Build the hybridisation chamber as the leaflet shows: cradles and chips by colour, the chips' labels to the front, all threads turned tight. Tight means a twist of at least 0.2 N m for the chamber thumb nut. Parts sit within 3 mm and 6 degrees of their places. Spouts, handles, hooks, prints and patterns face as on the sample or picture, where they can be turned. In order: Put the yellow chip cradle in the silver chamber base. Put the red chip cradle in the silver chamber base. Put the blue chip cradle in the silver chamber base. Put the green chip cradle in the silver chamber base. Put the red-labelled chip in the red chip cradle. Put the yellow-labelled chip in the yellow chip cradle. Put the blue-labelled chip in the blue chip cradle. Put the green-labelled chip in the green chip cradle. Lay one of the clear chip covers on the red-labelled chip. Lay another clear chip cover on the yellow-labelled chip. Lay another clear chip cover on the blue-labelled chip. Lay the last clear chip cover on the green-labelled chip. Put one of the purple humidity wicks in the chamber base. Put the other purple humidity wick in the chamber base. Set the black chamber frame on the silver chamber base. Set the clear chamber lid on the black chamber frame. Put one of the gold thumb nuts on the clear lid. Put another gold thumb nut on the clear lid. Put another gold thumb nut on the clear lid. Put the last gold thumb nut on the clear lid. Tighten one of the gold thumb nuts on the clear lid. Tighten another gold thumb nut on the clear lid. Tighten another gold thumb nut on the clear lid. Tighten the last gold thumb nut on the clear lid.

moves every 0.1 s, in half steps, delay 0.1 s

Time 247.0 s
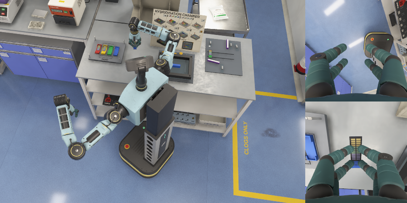C561 R471886593500600499600500497007t519488631i519511631m481511631r481488631e541842567 L376871425500600500563500578038t519527631i519473631m481473631r481527631e404836357

R367504487502512501500
R370512486502512501500
R386528488502510501500
R409544491
R444550495503504502500
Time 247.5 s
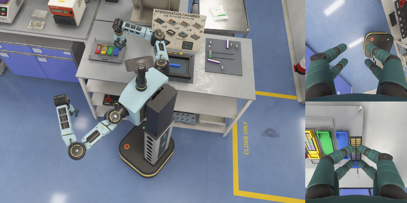C561 R442888591501600499599499488007t519488631i519511631m481511631r481488631e514844568 L376871425500600500563500578038t519527631i519473631m481473631r481527631e404836357

R473546499
R494532501
hold
hold
hold
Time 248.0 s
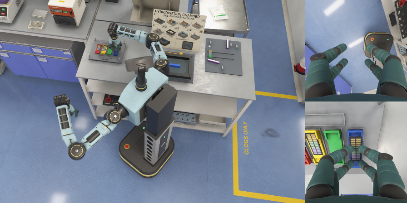C561 R435896590500600500599500486007t519488631i519511631m481511631r481488631e508847567 L376871425500600500563500578038t519527631i519473631m481473631r481527631e404836357

hold
hold
hold
R504498501
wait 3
R502502501501500498500
R500504503504500498500
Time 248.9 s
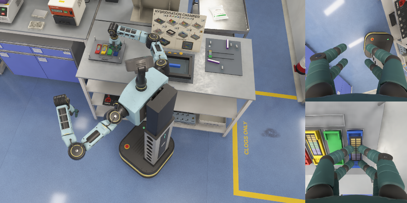C561 R435896590500600500599500486007t519488631i519511631m481511631r481488631e508847567 L376871425500600500563500578038t519527631i519473631m481473631r481527631e404836357

R499508504507500500500
R499510504508502499500
R500510503
R500510500503500500500
R501508498
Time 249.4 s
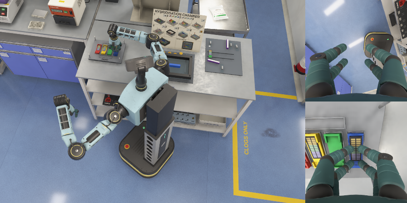C561 R434898591501600504599500485007t519488631i519511631m481511631r481488631e507847567 L376871425500600500563500578038t519527631i519473631m481473631r481527631e404836357

R502506497
R502504497499500502500
R504504498496500502500
R503508500492500501500
R502512501492500501500
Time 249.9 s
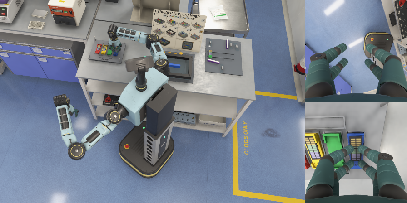C561 R434899591500600504599500486007t519488631i519511631m481511631r481488631e508848567 L376871425500600500563500578038t519527631i519473631m481473631r481527631e404836357

R502510501
hold
hold
hold
Ri500492496m500493497r500507497
Rt500502499i500497498m500497499r500503499
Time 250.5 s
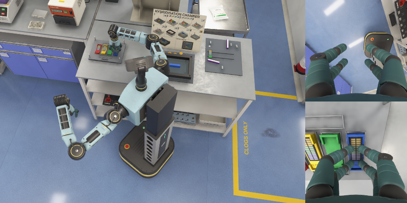C561 R434901591500600500599500486007t519488631i519511631m481511631r481488631e507848566 L376871425500600500563500578038t519527631i519473631m481473631r481527631e404836357

Rt500497500i500503499m500503500r500498500
Rt500496500i500504500m500504500r500496500
Rt500496500i500505500m500505500r500495500
Rm500503500r500497500
hold
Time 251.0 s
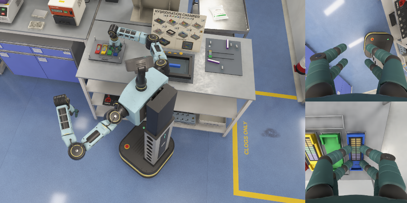C561 R434901591500600500599500485015t519484631i519515631m481515631r481484631e507848566 L376871425500600500563500578038t519527631i519473631m481473631r481527631e404836357

hold
R503498500
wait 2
R501480498t500499500m500501500r500499500
R504462498
R517436498
R537422498
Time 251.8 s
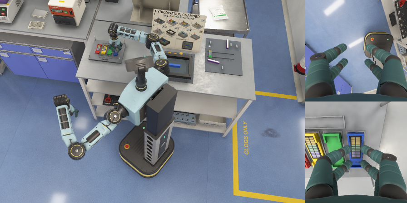C561 R435897591500600500599500485017t519483631i519517631m481517631r481483631e507847567 L376871425500600500563500578038t519527631i519473631m481473631r481527631e404836357

R574430496
R609454495
R632476495
R642492495
R644498492
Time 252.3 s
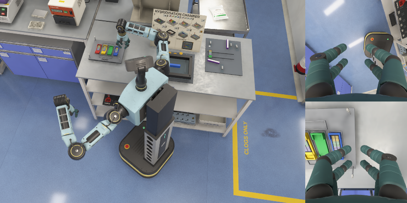C561 R456886591499600501599501486018t519483631i519517631m481517631r481483631e530843569 L376871425500600500563500578038t519527631i519473631m481473631r481527631e404836357

R644500492
R644500492
R644500492497498498500
R646500490
R644500492
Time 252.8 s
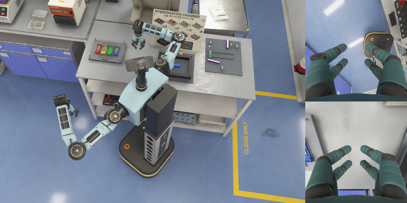C561 R483886589499600501599501486018t519483631i519517631m481517631r481483631e553839563 L376871425500600500563500578038t519527631i519473631m481473631r481527631e404836357

R644500492
R646500493
R645498495e582456409
R645498495e570466408
R642498495e560470408
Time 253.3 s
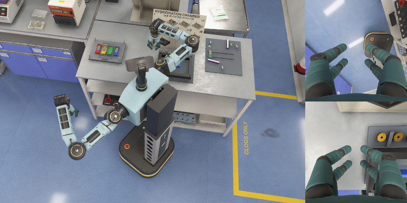C561 R514886588500600500599500486018t519483631i519517631m481517631r481483631e575828546 L376871425500600500563500578038t519527631i519473631m481473631r481527631e404836357

R642500495e552478409
R642500495500498500500
R642500498
R643498501
R642498502
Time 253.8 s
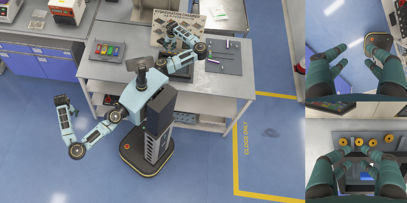C561 R544886588499600500599501487018t519483631i519517631m481517631r481483631e586823526 L376871425500600500563500578038t519527631i519473631m481473631r481527631e404836357

R642498502e514496448
R642500502e511504458
R642500502e509506469
R642500502e506506479
R643498503e504506485
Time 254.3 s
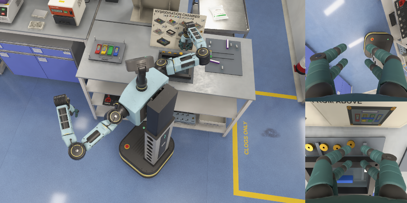C561 R575886589499600500599501487018t519483631i519517631m481517631r481483631e589823515 L376871425500600500563500578038t519527631i519473631m481473631r481527631e404836357

R642498505e501508498
R642500505501498496500e500512510
R640500504
R640502504
R638506504
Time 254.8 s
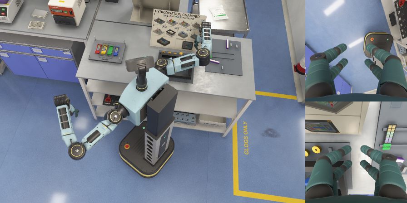C561 R605886590499600500599501488018t519483631i519517631m481517631r481483631e590825515 L376871425500600500563500578038t519527631i519473631m481473631r481527631e404836357

R624520506501500498500
R604536506
R568544504
R533544503
R512530501
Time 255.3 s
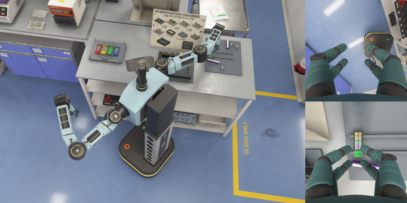C561 R628892591498600500599502488018t519483631i519517631m481517631r481483631e587831527 L376871425500600500563500578038t519527631i519473631m481473631r481527631e404836357

hold
hold
hold
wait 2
R497498500
R496498499
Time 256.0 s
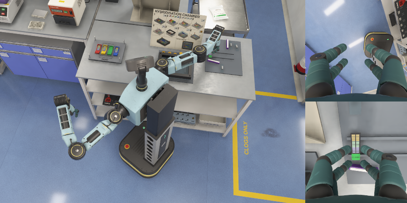C561 R629895591500600500599500488018t519483631i519517631m481517631r481483631e586833528 L376871425500600500563500578038t519527631i519473631m481473631r481527631e404836357

hold
hold
hold
R500508500
R502520501
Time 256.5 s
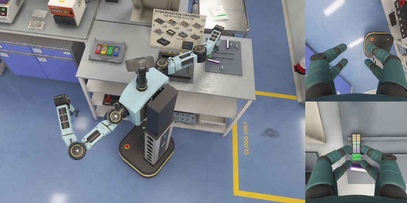C561 R628895591500600500599500488018t519483631i519517631m481517631r481483631e586832528 L376871425500600500563500578038t519527631i519473631m481473631r481527631e404836357

R502532501
R500538500
R500536500
R500528500
R498516499
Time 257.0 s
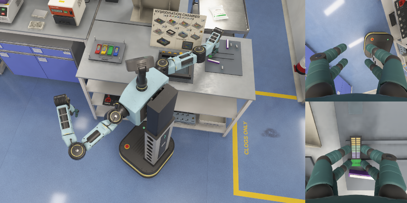C561 R629902591500600500599500488018t519483631i519517631m481517631r481483631e586835529 L376871425500600500563500578038t519527631i519473631m481473631r481527631e404836357

hold
R498502499
Rt500504500i500496500m500495500r500504500
hold
Rt500504500i500496500
Rt500504500i500496500m500495500r500504500
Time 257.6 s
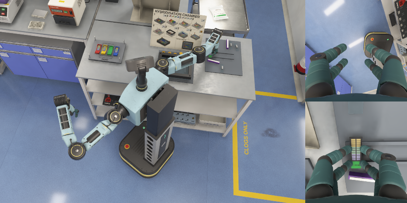C561 R628904591500600500599500488013t519486631i519514631m481515631r481485631e586836529 L376871425500600500563500578038t519527631i519473631m481473631r481527631e404836357

Rt500504500i500495500m500495500r500504500
Rt500504500m500495500r500504500
Rt500501500i500499500m500499500r500501500
Rt500504498i500494497m500494497r500505497
Rt500505497i500492496m500491496r500508496
hold
Rr500508497
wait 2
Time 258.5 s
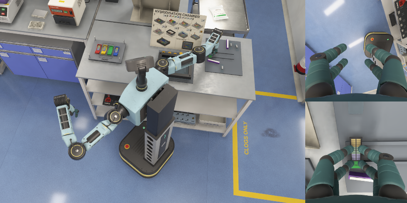C561 R628904591500600500599500488007t519488631i519512631m481511631r481488631e586836529 L376871425500600500563500578038t519527631i519473631m481473631r481527631e404836357

R500492500
R500480500
R501456498
R494434498
R471420495e511464468
R442418496e515460454
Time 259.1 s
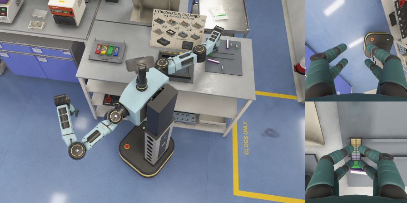C561 R628896592500600500599500488007t519488631i519512631m481511631r481488631e586833529 L376871425500600500563500578038t519527631i519473631m481473631r481527631e404836357

R408436495
R381460495
R365482495
R358494495
R358498495e504490475
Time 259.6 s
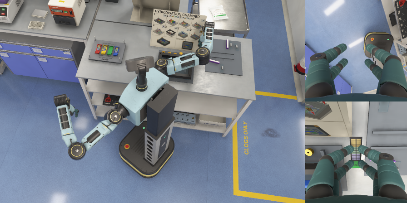C561 R607886591501600500599499488007t519488631i519512631m481511631r481488631e589825517 L376871425500600500563500578038t519527631i519473631m481473631r481527631e404836357

R358500495
R358500495
R356500494
R356500494
R356500494e493500530
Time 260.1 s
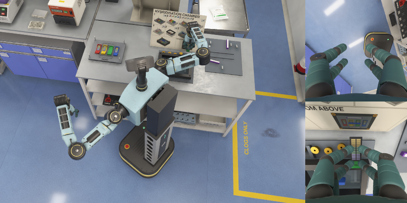C561 R577886590501600500599499488007t519488631i519512631m481511631r481488631e589823515 L376871425500600500563500578038t519527631i519473631m481473631r481527631e404836357

R358500495e490504540
R358500495e487510550
R358500495
R358500495
R358500498
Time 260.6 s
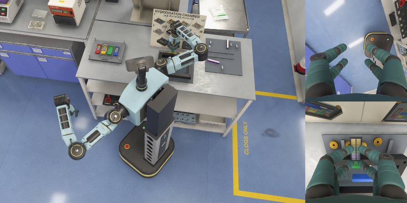C561 R543886589501600500599499488007t519488631i519512631m481511631r481488631e586823526 L376871425500600500563500578038t519527631i519473631m481473631r481527631e404836357

R358500498
R360500499
R360498499
R362498500
R360498502
